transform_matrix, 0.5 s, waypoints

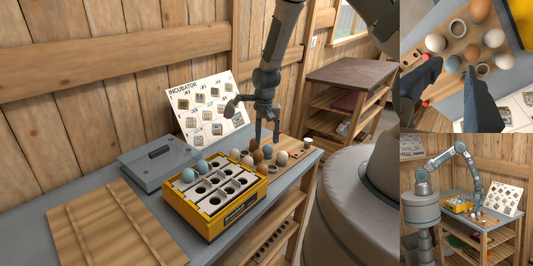R 539 -47 938, 0 0 -100, 53 85 0, 49. Base. Camera -115 449 1420, 82 -30 -49, -37 -93 -5
matrix: -0.847 0.532 -0.004 0.539 0.532 0.847 0.005 -0.047 0.005 0.002 -1.000 0.938; gripper: 0.049
base: 0.000 0.000 0.000

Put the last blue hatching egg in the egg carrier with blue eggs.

matrix: -0.857 0.515 0.001 0.543 0.515 0.857 -0.002 -0.065 -0.002 -0.001 -1.000 0.927
